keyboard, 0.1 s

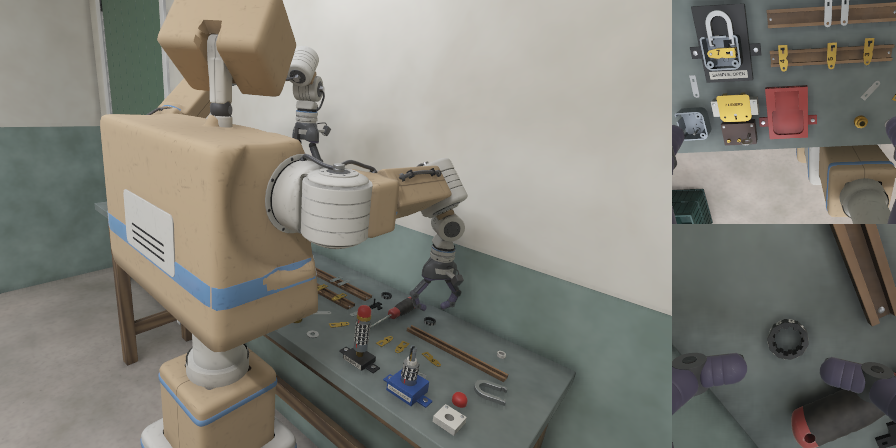R 294 531 935, 0 100 0, -96 0 -27, 42, tips 0 -30 130, 0 29 131. L -74 242 1138, 0 100 0, 71 0 -70, 126, tips 0 75 146, 0 -74 147. Base. Camera 569, 2 32 95, 100 -7 0

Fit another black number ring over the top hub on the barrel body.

R> a2 f10 q2 x1
